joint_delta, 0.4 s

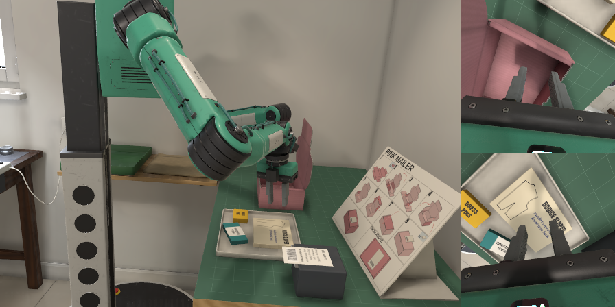R joints 34 49 -65 115 45 -81 8, 458 -227 117, 11 2 -99, 78 -62 7, 35. L joints 27 5 -48 93 22 -104 -34, 511 -7 125, 5 -1 -100, -99 -9 -5, 35. Torso joints 794. Base. Camera 134 -1263 577, 16 94 -29, 99 -15 5

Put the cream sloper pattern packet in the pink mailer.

R513618479501601548207500 L532400415406507508440500 B500500500
